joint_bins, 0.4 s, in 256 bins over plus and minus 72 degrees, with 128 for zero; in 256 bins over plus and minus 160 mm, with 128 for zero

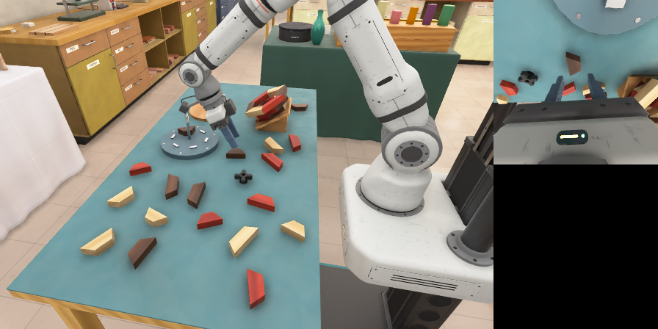R joints 9 31 103 -8 71 -13, 493 -94 62, -42 -7 -91, 16 -99 1, 46. Torso joints 434. Base. Camera 313 629 513, 15 -79 -59, -98 -19 0

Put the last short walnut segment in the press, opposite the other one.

128 128 129 128 127 128 106 128 128 128 128
